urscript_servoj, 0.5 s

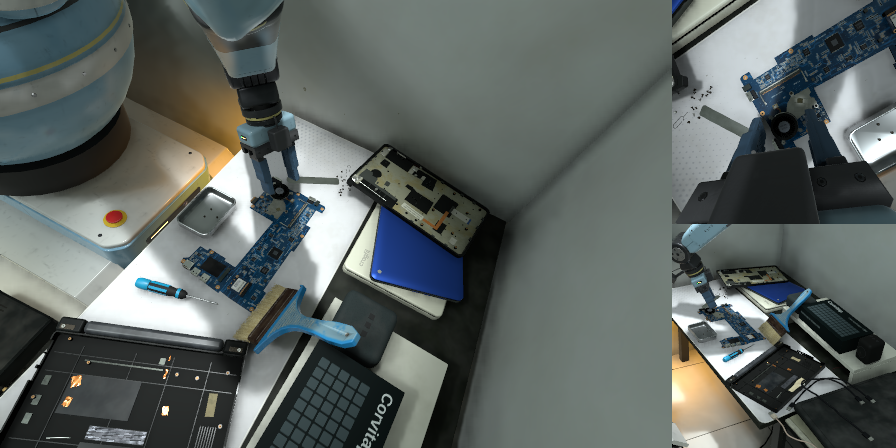R joints 22 94 30 122 28 -67 -28, 586 63 57, 39 -16 -90, -37 -93 1, 51. Camera 796 -333 595, -11 56 -82, 89 43 17
servoj([0.3909, 1.6363, 0.5251, 2.1307, 0.4959, -1.1778, -0.4917])
rq_move(117)

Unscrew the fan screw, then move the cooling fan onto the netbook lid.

servoj([0.3753, 1.6765, 0.5161, 2.0921, 0.4687, -1.2038, -0.4623])
